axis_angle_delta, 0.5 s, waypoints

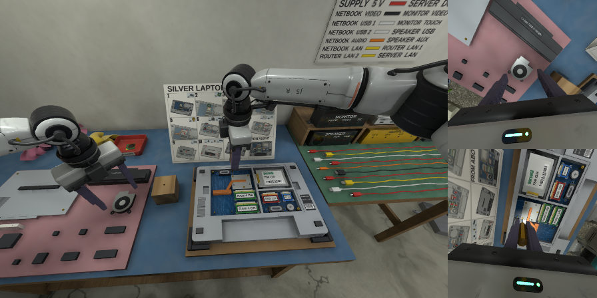R 492 -33 933, 0 0 -100, -99 -14 0, 17. L 404 318 889, 0 0 -100, 75 -67 0, 82. Base. Head 0 45. Camera 151 0 1335, 71 0 -71, 0 -100 0

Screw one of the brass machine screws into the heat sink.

right position: 0.2 0.1 0.0; rotation: 0.00 0.00 1.00 67.3; gripper: 0.0
left position: 0.0 0.0 0.0
base: 0.0 0.0 0.0
